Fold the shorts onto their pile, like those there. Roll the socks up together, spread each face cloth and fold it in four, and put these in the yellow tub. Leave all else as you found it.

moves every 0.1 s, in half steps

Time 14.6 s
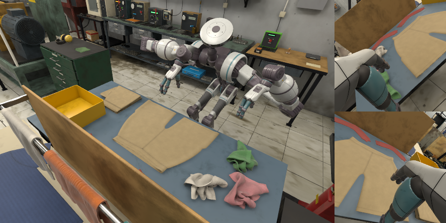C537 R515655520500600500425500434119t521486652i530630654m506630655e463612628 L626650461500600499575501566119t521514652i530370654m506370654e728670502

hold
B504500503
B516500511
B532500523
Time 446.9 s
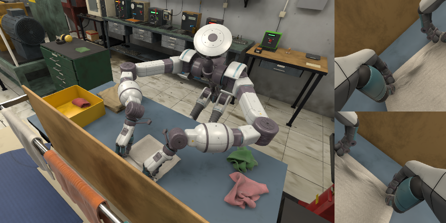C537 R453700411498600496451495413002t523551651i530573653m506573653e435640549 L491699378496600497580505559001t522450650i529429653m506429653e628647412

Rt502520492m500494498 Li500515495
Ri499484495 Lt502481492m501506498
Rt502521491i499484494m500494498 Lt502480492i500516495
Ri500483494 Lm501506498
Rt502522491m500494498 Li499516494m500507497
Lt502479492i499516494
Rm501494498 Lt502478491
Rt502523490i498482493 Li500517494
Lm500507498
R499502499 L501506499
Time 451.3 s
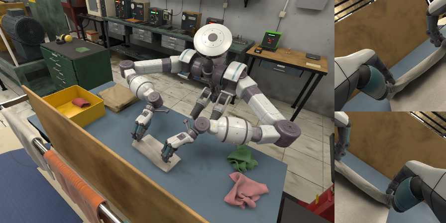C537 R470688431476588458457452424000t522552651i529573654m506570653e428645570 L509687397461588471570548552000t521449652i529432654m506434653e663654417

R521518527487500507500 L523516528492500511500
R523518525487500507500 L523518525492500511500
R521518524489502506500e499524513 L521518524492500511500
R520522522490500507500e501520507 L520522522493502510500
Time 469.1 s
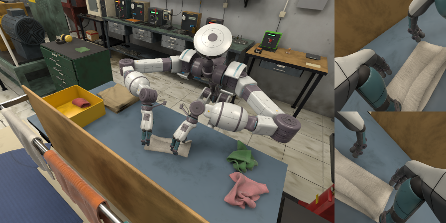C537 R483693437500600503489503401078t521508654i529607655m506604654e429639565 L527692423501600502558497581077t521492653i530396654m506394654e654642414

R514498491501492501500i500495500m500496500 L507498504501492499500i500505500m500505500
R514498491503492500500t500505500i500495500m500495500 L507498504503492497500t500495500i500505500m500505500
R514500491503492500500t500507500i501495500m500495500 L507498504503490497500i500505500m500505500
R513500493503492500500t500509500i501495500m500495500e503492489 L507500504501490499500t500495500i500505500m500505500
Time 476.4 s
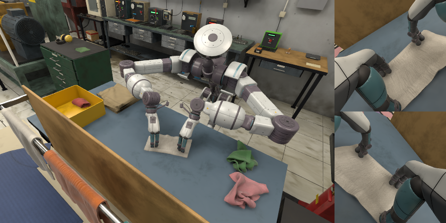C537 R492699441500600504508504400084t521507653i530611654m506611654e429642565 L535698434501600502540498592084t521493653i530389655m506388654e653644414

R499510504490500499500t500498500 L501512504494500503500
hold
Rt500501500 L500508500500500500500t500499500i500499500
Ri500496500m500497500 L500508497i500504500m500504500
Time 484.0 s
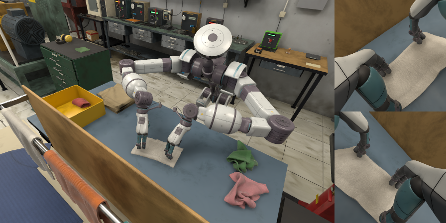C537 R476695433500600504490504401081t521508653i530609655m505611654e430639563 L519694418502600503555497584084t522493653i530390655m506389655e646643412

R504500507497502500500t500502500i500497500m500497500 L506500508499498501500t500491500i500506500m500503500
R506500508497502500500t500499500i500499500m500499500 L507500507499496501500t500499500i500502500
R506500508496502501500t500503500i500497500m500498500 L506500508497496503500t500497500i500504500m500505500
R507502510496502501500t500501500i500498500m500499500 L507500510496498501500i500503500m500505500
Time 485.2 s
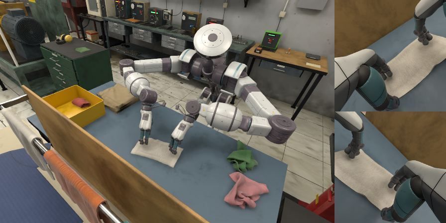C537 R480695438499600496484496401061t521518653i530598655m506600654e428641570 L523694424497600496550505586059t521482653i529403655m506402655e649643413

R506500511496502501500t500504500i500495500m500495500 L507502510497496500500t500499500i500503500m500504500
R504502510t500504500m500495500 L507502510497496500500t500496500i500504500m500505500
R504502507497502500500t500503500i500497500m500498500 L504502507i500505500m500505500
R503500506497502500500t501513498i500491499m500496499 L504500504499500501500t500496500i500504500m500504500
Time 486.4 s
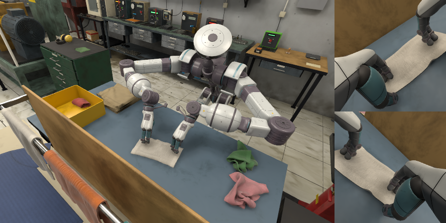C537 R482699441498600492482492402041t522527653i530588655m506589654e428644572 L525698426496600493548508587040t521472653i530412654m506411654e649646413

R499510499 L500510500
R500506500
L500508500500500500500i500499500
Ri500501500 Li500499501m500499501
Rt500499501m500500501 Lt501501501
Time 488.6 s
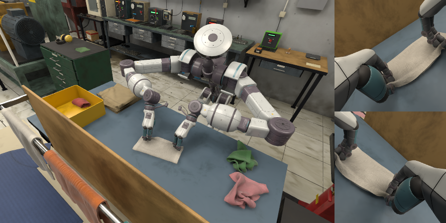C537 R482700445498599486482486403003t524551650i529574653m506574653e427646578 L527699429491598484547518586001t523449649i530427653m506427652e650648413

Rt500509497i500490497 L501508501500500500500t500494498i499509497
Rt499507498i500491498m500496499 Lt500496499i499508498m500502500
Rt500513495i500487496m500494498 Lt500491497i500511497m500503500
Rt501518493i500484494m500492497 Lt501483493i499516494m500505498
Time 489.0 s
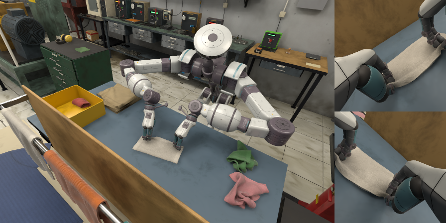C537 R483700445498599486482486403003t524551650i529573654m506574653e427646578 L527699430490598484547519586002t523449650i530427654m506428652e650648413

Ri500484494 Lt502481493i499517494m501506498
Rt501519493 Li499517493
Ri500483494m500493498 Li500518493
Rt501519492 Lt502481492i500519493m500506498
R497508500t501520492i500482493m500492497
hold
Rm501492497 Lt502480492
Ri499481493
Lm500506498
Rm500492497 L500510500i499520493
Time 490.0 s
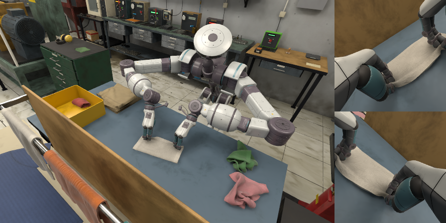C537 R483700445498599486482486403001t524551651i529573654m506571653e427646578 L527699430490598484547519586000t523448651i530428654m506430652e650648413

Rt501521491
Lt502479491i499520492
R497508500 Li500520492m500506498
R497506500 L501508499
R497502500 L501504499
R496498499 L500500500
R496494499m501492497 L499496499t501478491i498520492m501506498
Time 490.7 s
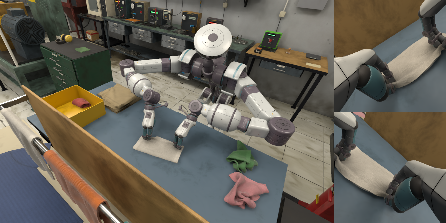C537 R482699445498599486482486403000t523551651i529573654m506570653e427646578 L527698430491598484547519586000t523449651i531429655m505432653e650648413

R497490497 L499492499
R497486497i500480493 L500488497
R499484496 L500484497t502477491i499521492
R499484496t501522491e499484499 L499482496m500506497
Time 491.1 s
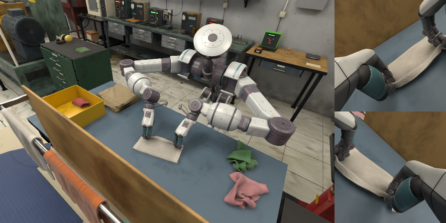C537 R482697445498599487482486403000t523551651i529573655m506569653e427645578 L527697429491598484547518586000t523449651i530428655m506432653e650647413

R499484496m500493497 L497482494t502477490
R497482494i501480492 L499482493i499522491e497482500
R497482492t502523490m500493497 L497482492
R497482492 L497482492
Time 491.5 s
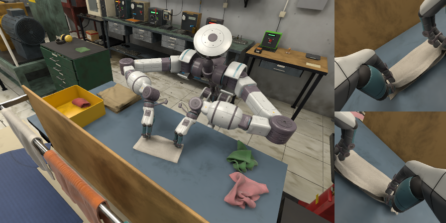C537 R482694444498599487482487403000t524551651i530573655m506569654e427642577 L526693428491598484547518586000t523449652i530428655m506432653e650644413

R497484492 L497484492
R497486494m501493497 L499488493
R499490496 L499492496
R500494497t500524490 L500496497
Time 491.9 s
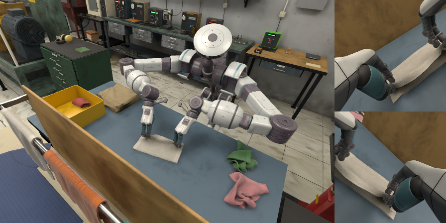C537 R481691442498599487482487403000t525550651i531572655m506568654e427641576 L526690427491598484547518586000t523449652i530428655m506432653e650643413

hold
L500500500
Ri498479492
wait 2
L500500500
Rm500492496 L499498499
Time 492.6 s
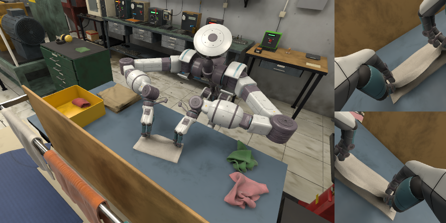C537 R481690442498599487482487403000t524550652i530572655m507568654e427641575 L526690426491598484547518586000t523449652i530428655m506432653e650643413

R499494496 L499494496
R496488493 L497488492
R494482486 L494482486
R491480483 L493480482
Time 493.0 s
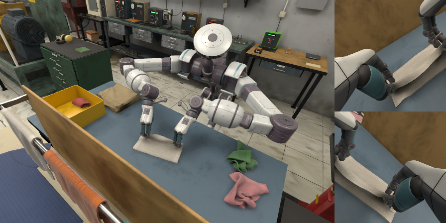C537 R480688440498599487482487403000t524550652i530572655m506568654e427640574 L525687424491598484547518586000t523449652i530428655m506432653e650642413

R490478479 L490478479
R488478477 L490478476
R490478476 L490478476
R488478475e503484483 L488480475e497484500
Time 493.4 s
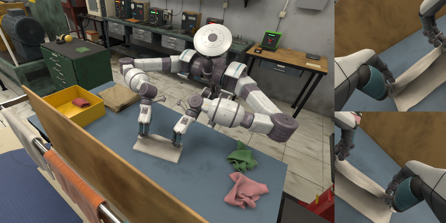C537 R478684435498599487482487403000t524550652i530572655m506568654e428639571 L523683420491598484547518586000t523449652i530428655m506432653e650640413

R490480473499500501500 L488482475
R487482473 L488484475
R487488473 L488486472
R486488472 L487486470
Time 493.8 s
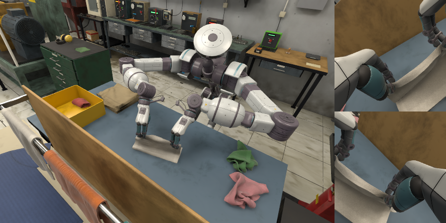C537 R476681431497599487482486403000t524550652i530572655m506568653e429636567 L521680415491598484547518586000t523449652i530428655m506432653e649638413

R487488470 L488488469
R487488470 L487490470
R487490473 L488492472
R488494477e504492484 L488494477
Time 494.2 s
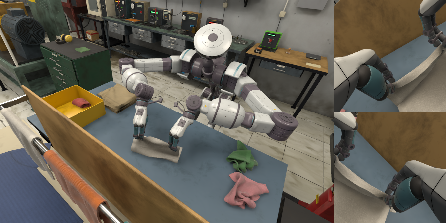C537 R473678424497599487482486403000t524550652i530572655m506568653e430636563 L518677409491598484547518586000t523449652i530428655m506432653e648638412

R491498483 L493496485e497492500
R494498489 L496498490
hold
L500502497
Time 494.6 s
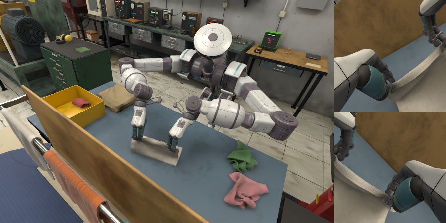C537 R472678422497599487482486403000t524550652i530572655m506568653e430635561 L517677407491598484547518586000t523449652i530428655m506432653e647637412

hold
hold
L501500501
R503502506 L503502506
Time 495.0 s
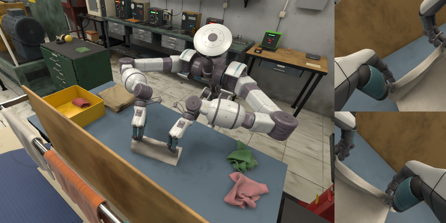C537 R472678422497599486482486403000t524550652i530572655m506568653e430635562 L517677407491598484547518586000t523449652i530428655m506432653e647637412

R506504511 L504504513
R506506517 L506508520
R507508521 L507508524
R509514525 L509512525
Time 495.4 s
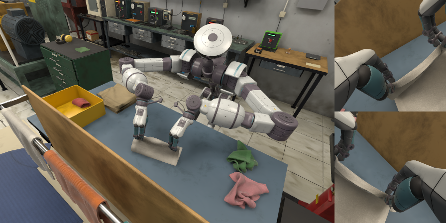C537 R473679426497599486482486403000t524550652i530572655m506568653e430635564 L518679411491598484547518586000t523449652i530428655m506432653e648638412

R509516525 L510514524
R509518525 L509518523
R507520524 L507520521
R507522521 L507522521e500504500
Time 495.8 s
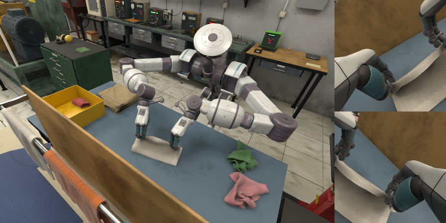C537 R475683431497599486482486403000t524550652i530572655m506568653e429638568 L520682415491598484547518586000t523449652i530428655m506432653e648640412

R507524518 L507524521
R507526518 L507524518
R506528517e497506514 L507528518
R504528516 L504528516
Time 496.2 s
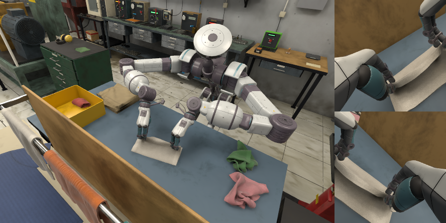C537 R476688434497599486482486403000t524550652i530572655m506568653e428640571 L521687419491598484547518586000t523449652i530428655m506432653e649641413

R506528514 L503528514
R504530513 L504530513
R503530511 L503530511
R503526508 L503526508
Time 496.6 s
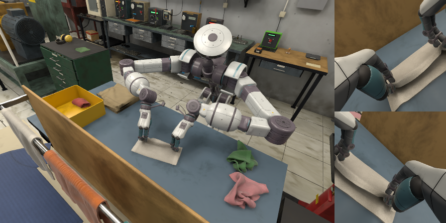C537 R477694437497599486482486403000t524550652i530572655m506568653e428643573 L522693421491598484547518586000t523449652i530428655m506432653e649645413

R503524506 L501522507e500506500
R501518504 L503518506
R500512503 L501512501
R499506501 L500506500
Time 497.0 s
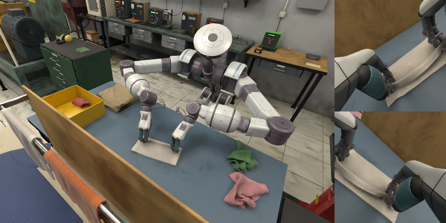C537 R478697438497599486482486403000t524550652i530572655m506568653e428645573 L522696422491598484547518586000t523449652i530428655m506432653e649646413

R500502500 L500502500
hold
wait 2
R500506500507500499500 L499504499507500496500
R499510499511500497500 L499508499515500490500
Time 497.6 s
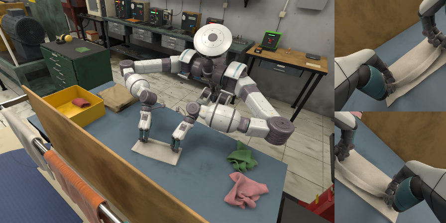C537 R478698438498599488482487402000t524550652i530572655m506568653e428645573 L522697422492599486547517587000t523449652i530428655m506432653e648646413

R500512497516500496500 L499510496520500489500
R500510497517500497500e504482473 L499510496521500490500t502477490
R501506499523500497500t500518493i499484494m500496498 L499504499523500488500t501483494i499517494m501504499e491490497
R500504500525500497500t498504498i500493497m500501500 L500504500524500487500t499496499i500507497m500499500
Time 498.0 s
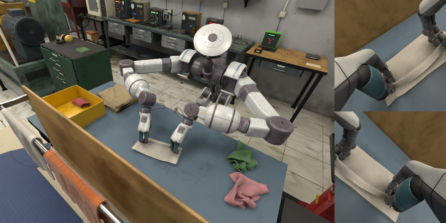C537 R478699438500600500482500402000t524550652i530572655m506567653e429641568 L522698422499600499548501588000t523449652i530428655m506432653e647645412

R500502500524500496500t497493501i500501499m500506501 L501504501520500489500t499508501i500498499m500494501
R500502500521500496500t497494501i500500499m500504501 L501504501517500491500t499506501i500501499m500497501
R501500501516500496500t497491502i500504500m500508502 L503504503511500494500t499510502i500497500m500494502
R501500504t499495501i500503501 L503502506t499505501
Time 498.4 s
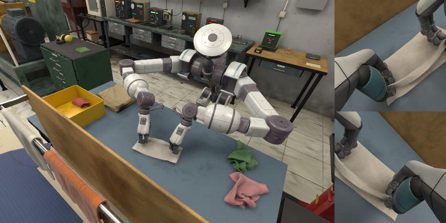C537 R478699439502599513482513403007t522544653i530573654m506571653e430639562 L523698423505599510547488587006t522455653i530428654m506429654e645644412

R499500507t500494500i500506500m500509501 L504504507t500506500i500493500m500491501
R500502508t500499499i500503500m499506501 L504504507t500500499i500497500m500494501
R500502506499500501500t500497500i500505500m499508501 L503504506500500500500t500503500i500495500m500492501
R500502506496500501500 L504504504497500500500t500502500
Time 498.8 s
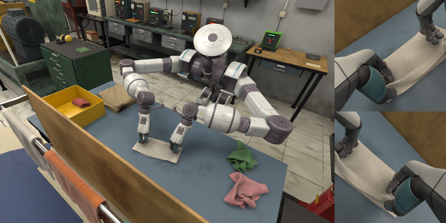C537 R478699440503599514482515403019t521539653i530578654m506579654e430639563 L523697424506599511547487587017t521460653i530422654m506423654e645644412

R500502506t500495500i500507500m500508501 L504506507t500506500i500493500m500491501
R500504508497500500500t500498500i499504500m500505501 L504506507499500501500t500503500i500496500m500493501
R500502506t501495500i499506500m500507501 L503506506499500501500t500505500i500494500m500491500
R500504506497500500500t501497500 L504506504i500495500
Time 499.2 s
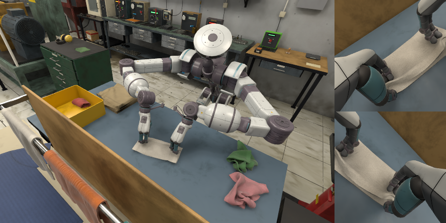C537 R479698442502599512482512402030t521535653i529585655m505585655e429639565 L524697426505599509548490587029t521465653i530416654m506415654e646644412

R500504506t500494500i500506500m500508500 L503506506t500506500i500492500m499491501
R501504507497500500500t500497500i500503500m500505500 L503504506499500501500t500504500
R500504506t500495500i500505500m501507500 L503504506t500506500i500492500m500491501
R500504506t500493500i500507500m501509500 L504506504t500507500i500491500m500490501e506494500
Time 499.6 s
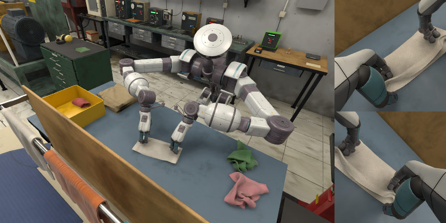C537 R479699443502599510482510402041t521530653i529591654m506591654e429640567 L525697427504600508548491587042t521471653i530408654m505408654e647644412

R500502503500500500500i500507499 L501506501500500500500m500491501
Ri500505500 Li500496501m500494501
Ri500502500m500503501 Li500499501m500497501
Ri500499500m500501501 Li500501501m500498501
Ri500498500m500500501 Li500502500m500499501
